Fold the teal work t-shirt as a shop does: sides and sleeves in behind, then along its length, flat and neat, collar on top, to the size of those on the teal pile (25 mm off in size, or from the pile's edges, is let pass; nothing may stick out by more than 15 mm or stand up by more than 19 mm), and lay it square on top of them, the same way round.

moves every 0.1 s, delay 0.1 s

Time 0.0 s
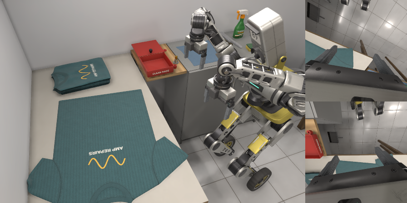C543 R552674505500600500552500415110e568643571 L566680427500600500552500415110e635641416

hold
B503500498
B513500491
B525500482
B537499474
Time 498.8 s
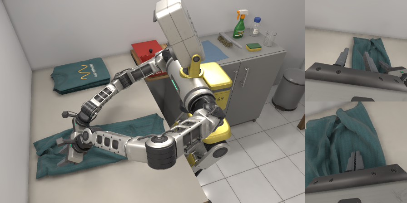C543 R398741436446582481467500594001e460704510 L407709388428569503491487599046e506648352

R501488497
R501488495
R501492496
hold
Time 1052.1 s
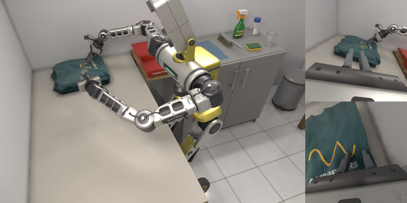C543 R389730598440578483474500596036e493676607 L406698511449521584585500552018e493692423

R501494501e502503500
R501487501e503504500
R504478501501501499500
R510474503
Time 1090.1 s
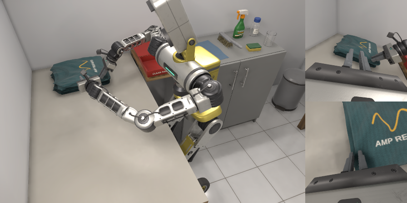C543 R419726550445581481467500594014e504684607 L406698511449521584585500552018e493692423

R478478498
R470488497e469493497
R466499496e468492496
R473511496
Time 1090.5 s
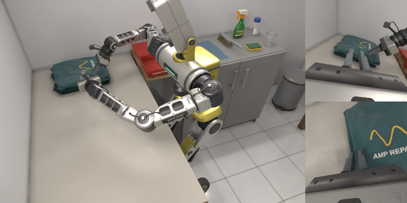C543 R406720549445581481467500594014e491681606 L406698511449521584585500552018e493692423

R484519497
R493521498
R498520499
R500515500
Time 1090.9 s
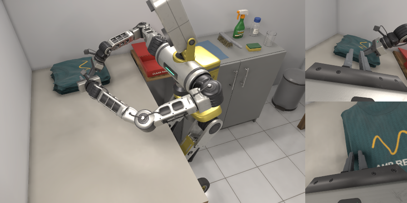C543 R402729548445581481467500594014e487678605 L406698511449521584585500552018e493692423

R500510500
R501506499
R501503498e497494500
R501503497
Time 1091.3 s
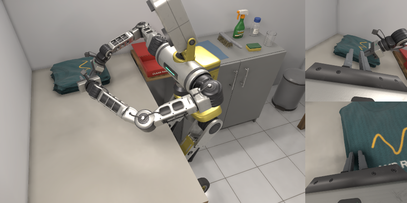C543 R402731548444581481467499595014e486677605 L406698511449521584585500552018e493692423

R502503495
R502503493
R502503493
R502503493
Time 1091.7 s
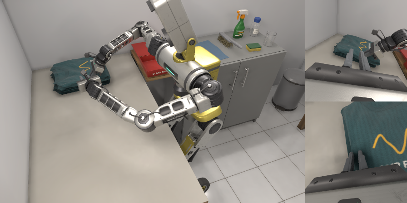C543 R402731546444581481467499595014e484676605 L406698511449521584585500552018e493692423

R502503494
R502503495
R502503496
hold
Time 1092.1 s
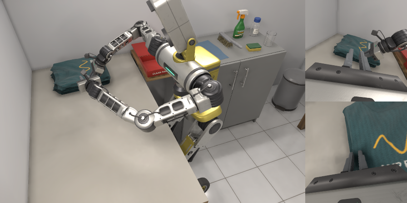C543 R402731544444581481467499595014e483675605 L406698511449521584585500552018e493692423

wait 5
R502502498
R502499498
R501495499
R499487500
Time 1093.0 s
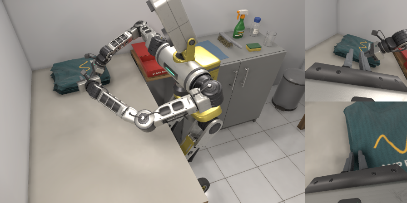C543 R403730543444581481467499594014e483675605 L406698511449521584585500552018e493692423

R495479500
R487477499
R477479498
R469488496
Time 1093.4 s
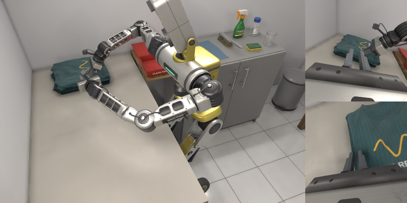C543 R398722543445581481467500594014e479673603 L406698511449521584585500552018e493692423

R466499495
R473511495
R484519497
R493521499
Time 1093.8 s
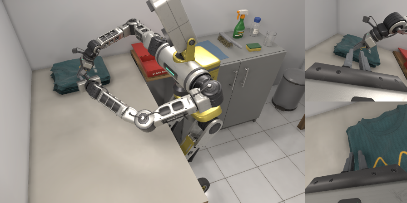C543 R386723541445581481467500594014e469669599 L406698511449521584585500552018e493692423

R498520499
R499515499
R500510500
R501506500
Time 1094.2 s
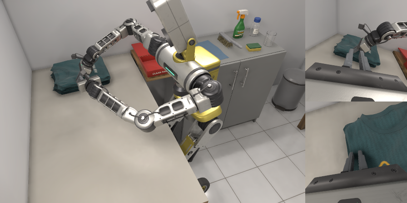C543 R384730541445581481467500594014e467668598 L406698511449521584585500552018e493692423

R501504498
R501504496
R501503495
R501503494
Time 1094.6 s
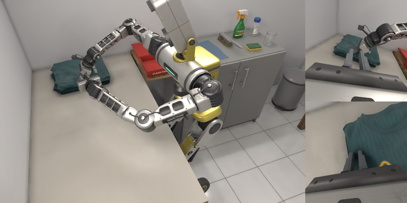C543 R385731540444581481467499595014e467668597 L406698511449521584585500552018e493692423

R501504493
R501503494
R501503496
R501500497
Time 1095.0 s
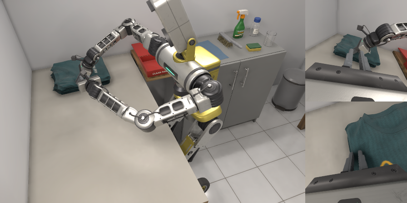C543 R385731538444581481467499595014e466668596 L406698511449521584585500552018e493692423

R501495498
R500487500
R500481501
R500482502
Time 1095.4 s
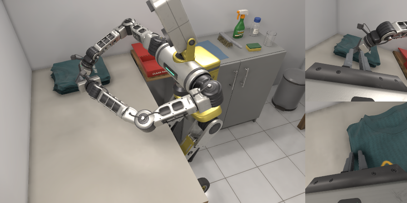C543 R385727538445581481467500594014e467668597 L406698511449521584585500552018e493692423

R500486503500499499507
R499482506500499498500
R498474511501499497520
R497467518502498496500
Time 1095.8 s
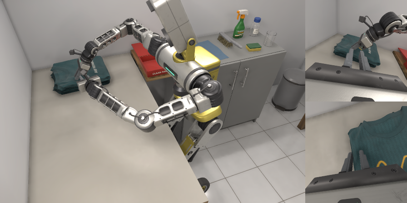C543 R384719540446582481466500594036e468668598 L406698511449521584585500552018e493692423

R497463524502498495530
R497464529502498494500
R496467532502498494522
R496473529502498495500
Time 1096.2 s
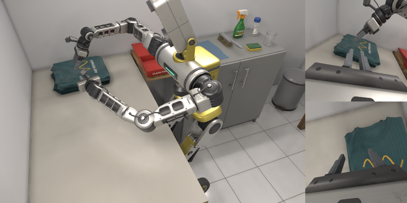C543 R383703551454587481463500593086e469667599 L406698511449521584585500552018e493692423

R497479524502498496508
R498486517502498497500
R499492511
hold
